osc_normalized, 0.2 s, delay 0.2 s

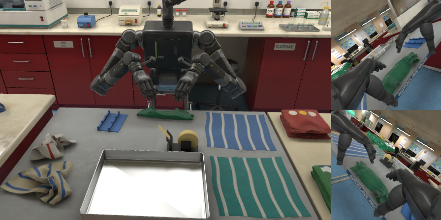R 474 -66 875, 28 24 -93, 84 40 36, 96, tips 15 -11 123, 21 104 125, 4 106 126, -12 106 122, -28 104 103. L 473 82 874, 28 -24 -93, -85 39 -36, 96, tips 15 11 123, 21 -101 126, 4 -104 125, -12 -105 122, -27 -101 104. Base. Camera 1700 85 1520, -86 -5 -51, -6 100 0

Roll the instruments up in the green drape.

[0.000, 0.003, 0.000, -0.008, -0.003, -0.017, -1.00, 0.000, 0.000, 0.000, 0.000, 0.000, 0.000, 0.000, 0.000, 0.000, 0.000, 0.000, 0.000, 0.000, 0.000, 0.000, -0.003, -0.003, -0.005, 0.002, 0.001, 0.020, -1.00, 0.000, 0.000, 0.000, 0.000, 0.000, 0.000, 0.000, 0.000, 0.000, 0.000, 0.000, 0.000, 0.000, 0.000, 0.000, 0.000, 0.000, 0.000]
